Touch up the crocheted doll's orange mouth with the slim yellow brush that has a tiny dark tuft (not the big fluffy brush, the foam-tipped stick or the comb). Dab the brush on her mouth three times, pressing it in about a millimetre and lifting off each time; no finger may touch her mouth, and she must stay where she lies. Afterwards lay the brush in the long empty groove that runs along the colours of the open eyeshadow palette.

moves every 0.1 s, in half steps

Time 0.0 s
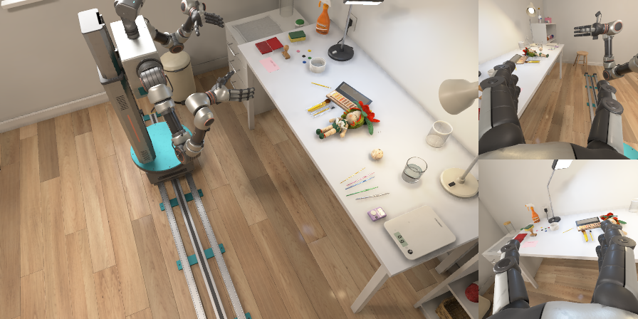C553 R490762554580507560558513420126t500425645i523574647m500574647r477574647e420838521 L447771680555507417416508446126t500576645i523426647m500426647r477426647e378838749

hold
B500498498
B500493494
B500486489
B500478484
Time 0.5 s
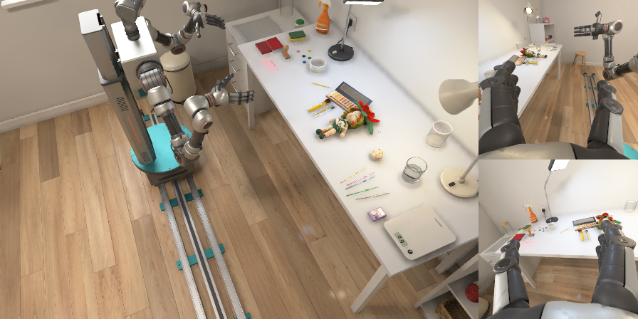C553 R489762547581507558556513418126t500425645i523574647m500574647r477574647e419838517 L450771674553507415415508448126t500576645i523426647m500426647r477426647e381838745

B501471478
B501464472
B502458468
B504452464
B505447460
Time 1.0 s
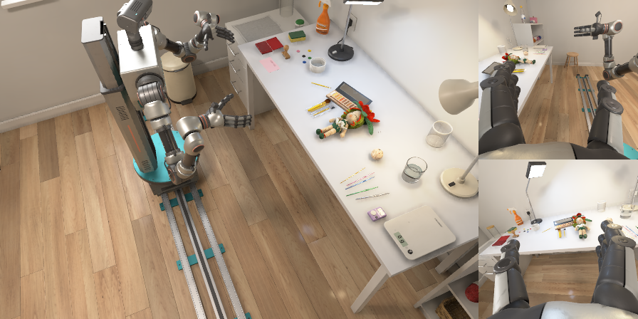C553 R487762510588507547546513412126t500425645i523574647m500574647r477574647e414838490 L463771641542507410410508458126t500576645i523426647m500426647r477426647e402838722

B507443456
B510439453
B513436451
B516434450
B519432448
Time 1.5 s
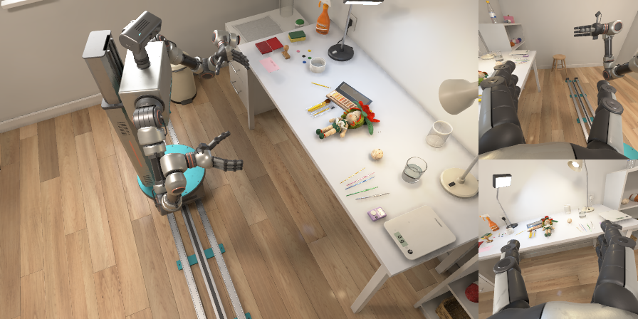C553 R480762454595507531529513405126t500425645i523574647m500574647r477574647e404838449 L481771587525507403403508476126t500576645i523426647m500426647r477426647e434838679

B521432448
B524434448
B527436449
B528439450
B529443452
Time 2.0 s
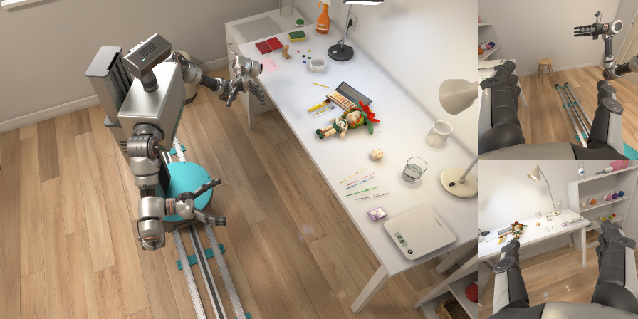C553 R469762399599507511510513401126t500425645i523574647m500574647r477574647e393838409 L495771529506507400400508495126t500576645i523426647m500426647r477426647e467838628

B529447454
B529452457
B528458461
B526463465
B524468470
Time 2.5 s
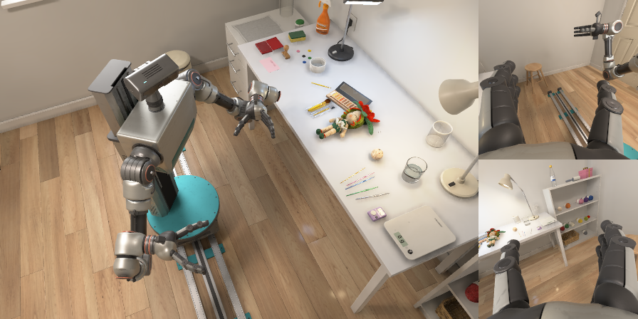C553 R457762361600507496495513401126t500425645i523574647m500574647r477574647e383838381 L503771485490507401401508510126t500576645i523426647m500426647r477426647e491838586

B520474475
B516480480
B513486485
B508491490
hold
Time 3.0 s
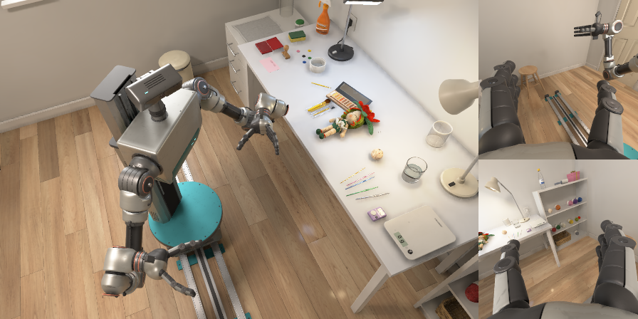C553 R453763347599507490489513401126t500425645i523574647m500574647r477574647e378838370 L506771468484507401402508516126t500576645i523426647m500426647r477426647e501838566

hold
hold
hold
hold
hold
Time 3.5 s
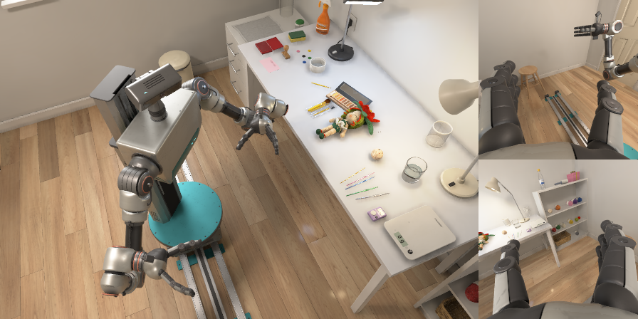C553 R452762347599507490489513401126t500425645i523574647m500574647r477574647e378838370 L506771469485507401402508516126t500576645i523426647m500426647r477426647e501838566

hold
hold
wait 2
Li500496498r500496498
Li500487494r500487494
Li500481490r500481490
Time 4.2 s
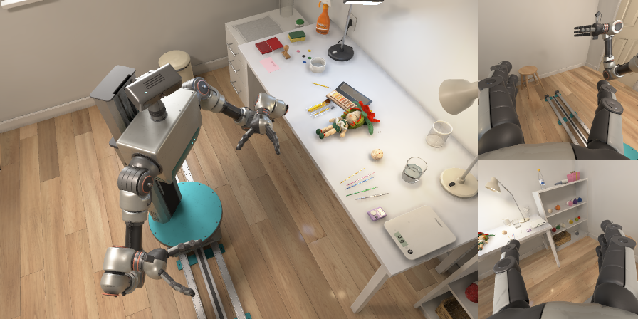C553 R452762347599507490489513401126t500425645i523574647m500574647r477574647e378838370 L506771469484507401402508516126t500576645i523422645m500426647r477422645e501838566

Li500477486r500477486
Li500483488r500483488
Li500490492r500490492
hold
hold
L510502517502498501500t500498500m500502500
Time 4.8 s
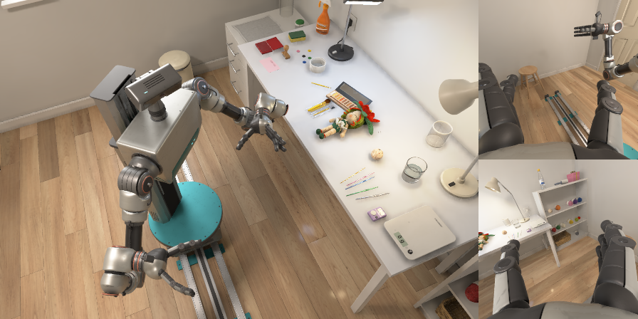C553 R452762347599507490489513401126t500425645i523574647m500574647r477574647e378838370 L506771469484507401402508516126t500576645i523399631m500426647r477399631e501838566

L522502539504496501500t500492500m500508500
L534504563508492502500t500488500m500512500
L543504583513486504500t500489500m500511500
L550504595517482505500t500491500m500511500
L553504602519480505500t500493500m500511500e494466588
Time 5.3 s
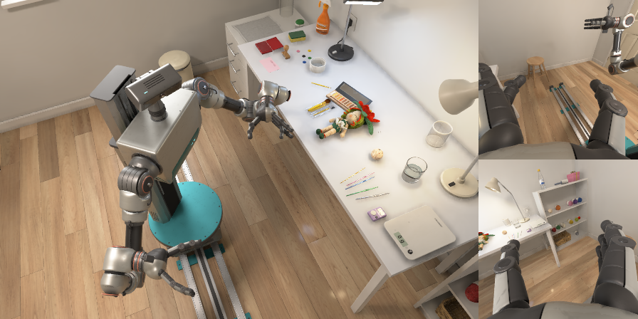C553 R452762347599507490489513401126t500425645i523574647m500574647r477574647e378838370 L514772485493514401400505508107t500564645i523399631m500439647r477399631e500833584

L555504602521476506500t500494500m500511500e490460587
L555504602525474507500t500494499m500511500e490452589
L552504604527472507500t500493499m500511496e486444587
L552504604529470508500t500492499m500511492e485442585
L553506602529470508500t500492499m500512486
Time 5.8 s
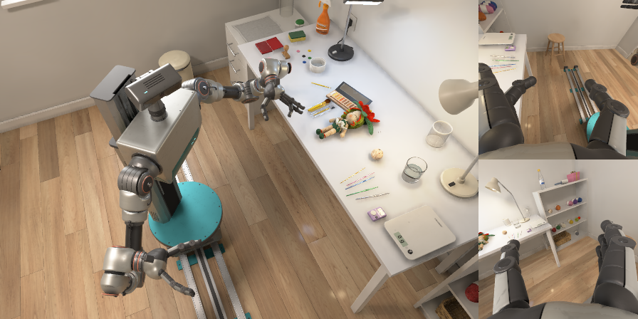C553 R452762347599507490489513401126t500425645i523574647m500574647r477574647e378838370 L529773513514536408401499485080t500554645i523399631m500457645r477399631e496820607

L555508602531468509500t500491498m500512487
L553508602533466509500t500491496m500511492
L551510601533466509500t500490492m500511496
L553512600533466509500t500490489m500510499
L555514600533466509500t500488488m500505500e482430543
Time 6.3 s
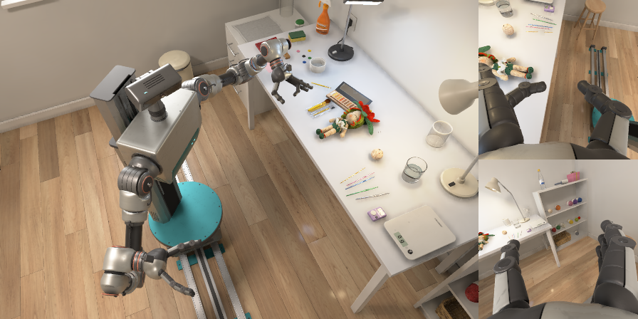C553 R452762347599507490489513401126t500425645i523574647m500574647r477574647e378838370 L546777545536564433412500452045t500539638i523399631m500476631r477399631e490802625

L556514598535464510500t500490491m500505500e484434537
L556518598535464508500t500492495m500504500
L556522598535466508500t500494499
L556524597533466509500t500495500
L557528595533466509500t500493501e499450510
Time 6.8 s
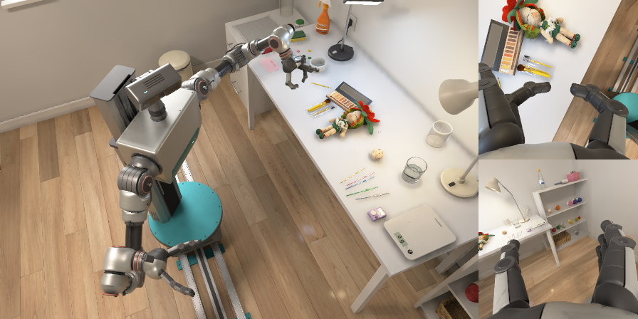C553 R452762347599507490489513401126t500425645i523574647m500574647r477574647e378838370 L561782573546583469431511428027t500527629i523399631m500482631r477399631e485784634

L559534595533466507500e511476497
L562538592531468507500t500495500
L560542589529470508500t500500499m500502499
L561548586525472507500t500497498i500501500m500507497r500501500
L562554582524476504500t500500499i500499498m500501500r500499498
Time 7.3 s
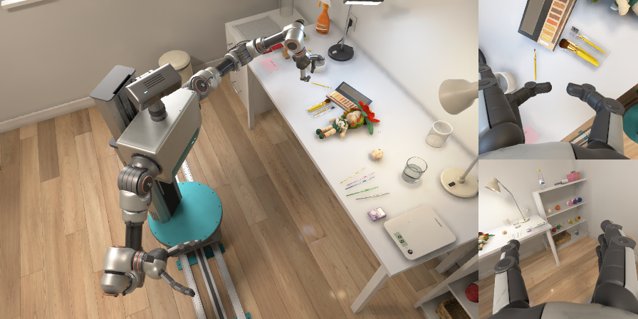C553 R452762347599507490489513401126t500425645i523574647m500574647r477574647e378838370 L577792599542591506453527416020t500522629i523399631m500484630r477399631e490782631

L558556574522482504500t500496499i500500499m500504499r500500499
L553556564518486503500t500499501i500496496m500496502r500496496
L546550550510490501500i500494494r500494494
L537542537i500493494r500493494
L525532523502500499500
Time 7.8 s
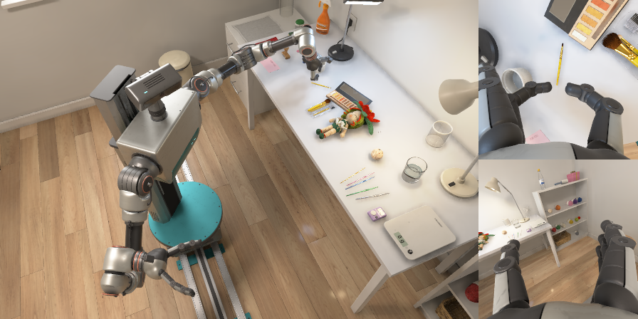C553 R452762347599507490489513401126t500425645i523574647m500574647r477574647e378838370 L590806616538590521462536415019t500520629i523401632m500483631r477401632e494785627

L516522511i500496496r500496496
L509510505i500499499r500499499
hold
hold
hold
hold
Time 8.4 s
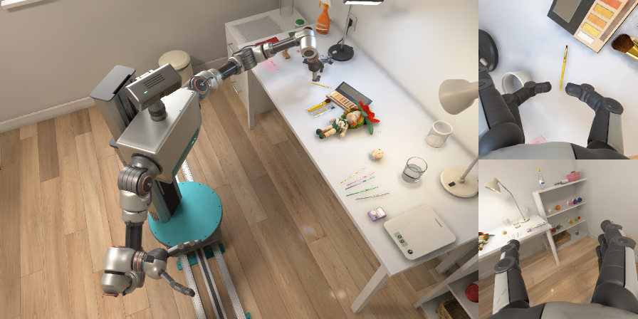C553 R452762347599507490489513401126t500425645i523574647m500574647r477574647e378838370 L592809618538590521462536415020t500520629i523397629m500482631r477397629e495786627

hold
hold
L512516503497500512500
L523532508491500525500
L529544508485500537500
L528550506484500543500
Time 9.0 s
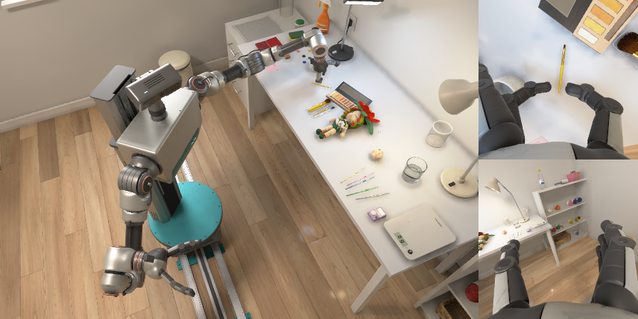C553 R452762347599507490489513401126t500425645i523574647m500574647r477574647e378838370 L596815620522596515457524413020t500520629i523397629m500482631r477397629e504786618

L520552501487500534500
L514554502492500521500e542474452
L507548504499500510500e521484477
L503540503501500502500
L501528502
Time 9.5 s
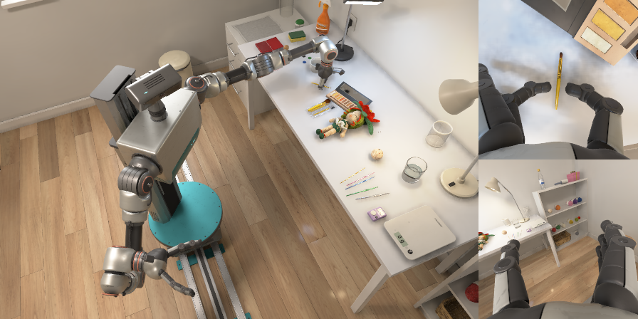C553 R452762347599507490489513401126t500425645i523574647m500574647r477574647e378838369 L599829620504600508453509412020t500520629i523397629m500482631r477397629e514781606

L500518500
L500508500
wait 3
Lt500495500m500505500
hold
L502502501m500505500
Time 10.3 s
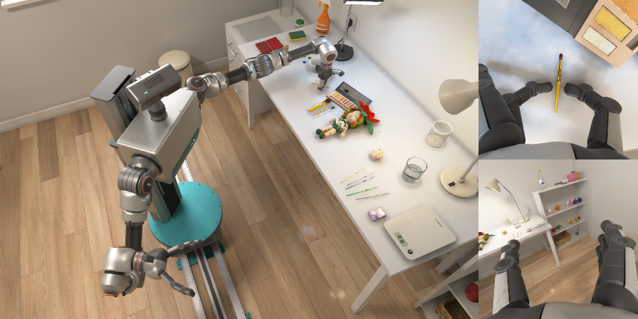C553 R452762347599507490489513401126t500425645i523574647m500574647r477574647e378838369 L599830620504600508453509412014t500517629i523397629m500485631r477397629e514782607

Lt500497501m500505500
L500502500t500497501m500505500
Lt500497500m500505500
Lt500496500m500505500
Lt500496500m500505500
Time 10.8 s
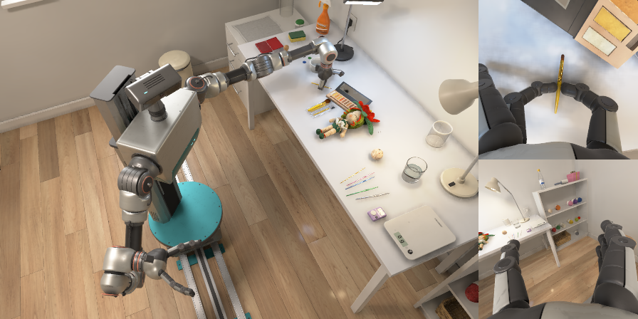C553 R452762347599507490489513401126t500425645i523574647m500574647r477574647e378838369 L599830620504600508453509412003t500512629i523397629m500492631r477397629e514782606

Lt500496500
Lt500500499i500501501m500502498r500501501
Lt500499498i500503503m500505496r500503503
Li500505504m500506496r500505504
Lt500497499i500505504r500505504
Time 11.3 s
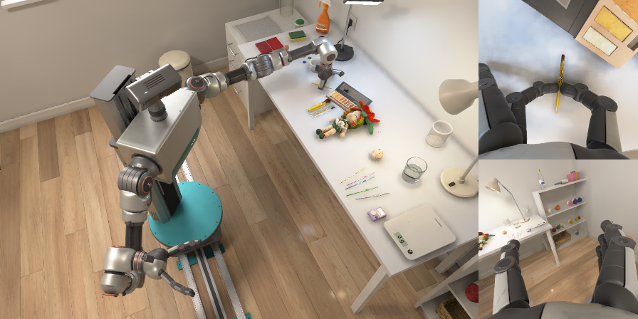C553 R452762347599507490489513401126t500425645i523574647m500574647r477574647e378838369 L599831620504600508453509412000t500512628i523400631m500494630r477400631e514782607

Lt500497499i500505504r500505504
Li500506505m500506497r500506505
Lt500496498i500506505m500507497r500506505
Li500506504m500508496r500506504
hold
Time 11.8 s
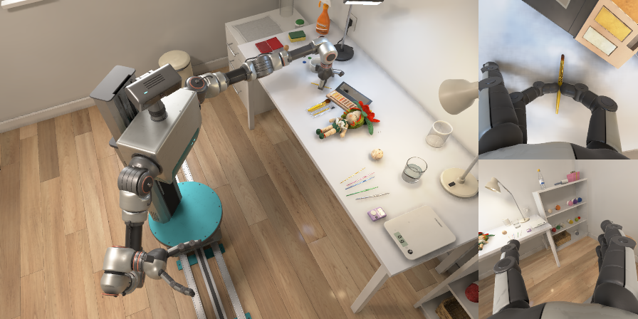C553 R452762347599507490489513401126t500425645i523574647m500574647r477574647e378838369 L599830620504600508453509412000t500512629i523409639m500494630r477409639e514782607

hold
L500490500t500494497i500505503m500509495r500505503
L501476498i500507504m500510494r500507504
L502460492
L502444484502500501500t500493496i500505503r500505503
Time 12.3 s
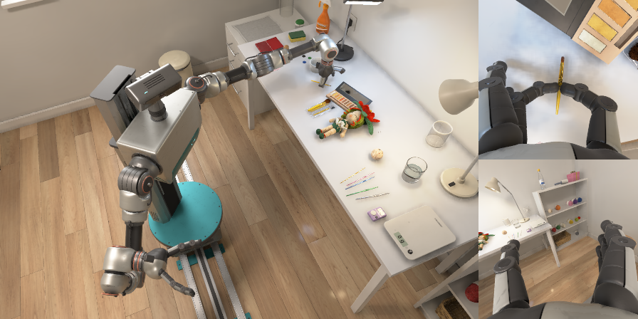C553 R452762347599507490489513401126t500425645i523574647m500574647r477574647e378838369 L599824619504600508453509412000t500512629i523416643m500494631r477416643e515780606

L505432466508504502500i500504502r500504502
L508424450517508505500e517460478
L509426432533516507500e524450467
L510432418545522510500e528448452
L511444414551524512500i500502500r500502501e532454438
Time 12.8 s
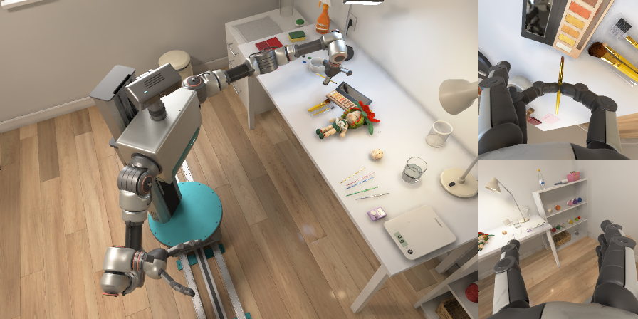C553 R452762347599507490489513401126t500425645i523574647m500574647r477574647e378838370 L601804602501594535441529425000t500512629i523420644m500494631r477420644e520769599

L512458418553524513500e529454431
L511468422553524511500e528458431
L511470422551524510500e523458425
L511478422551524512500e521466417
L511482424551522512500e519470410
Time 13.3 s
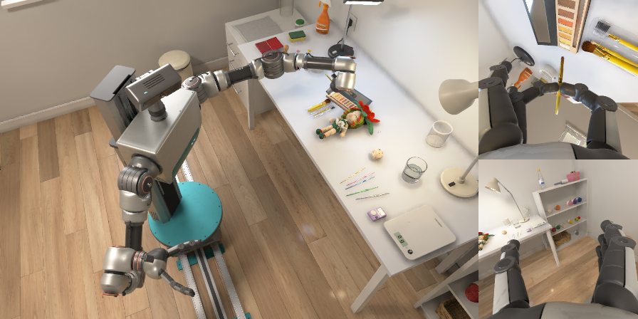C553 R452762347599507490489513401126t500425645i523574647m500574647r477574647e378838369 L604796584505569572425550457000t500512629i523422644m500494631r477421645e527758579

L511488424553524513500e516476407
L513492425553524511500e510484403
L513496425551524510500e507498407
L512498427551524510500e506510410
L513504429549522511500e502526418
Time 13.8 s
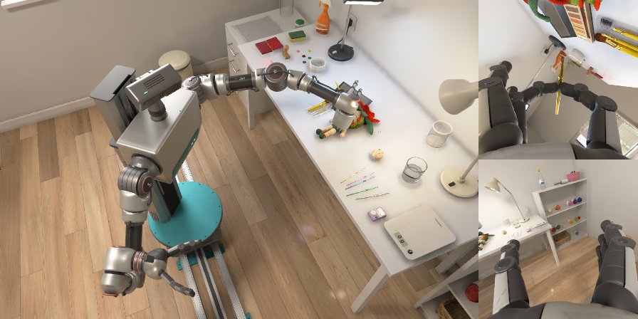C553 R452762347599507490489513401126t500425645i523574647m500574647r477574647e378838370 L608793561521524595414551507000t500512629i523422644m500494631r477421645e529755553

L515508431545520510500
L513516439537516508500
L512520449528514506500
L512518464516508502500
L510516480
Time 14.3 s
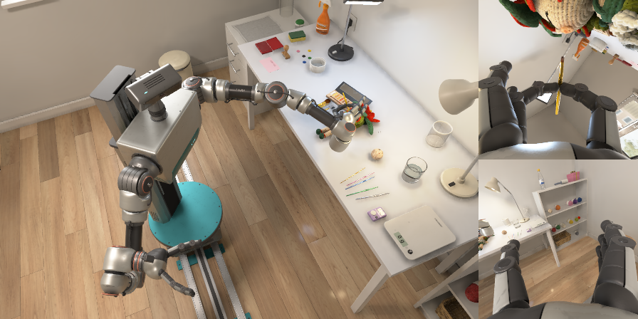C553 R452762347599507490489513401126t500425645i523574647m500574647r477574647e378838369 L612796548532500595414541529000t500512629i523422644m500494631r477421645e529765536

L505510491
hold
hold
hold
hold
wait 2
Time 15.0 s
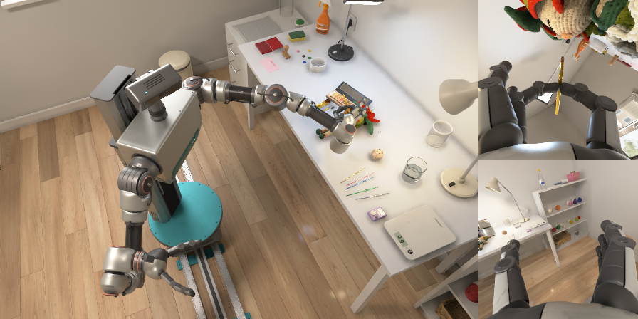C553 R452762347599507490489513401126t500425645i523574647m500574647r477574647e378838369 L613797547532500595414541529000t500512629i523422644m500494631r477421645e528767534

L502506501
L506512502
L506518500
L506520500
L506516500
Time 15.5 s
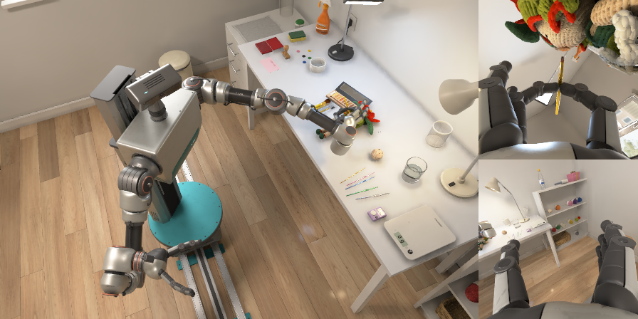C553 R452762347599507490489513401126t500425645i523574647m500574647r477574647e378838369 L614801547532500595414541529000t500512629i523422644m500494631r477421645e528771531

L506512502
L504510501
L502506501
L502504501
L502504501
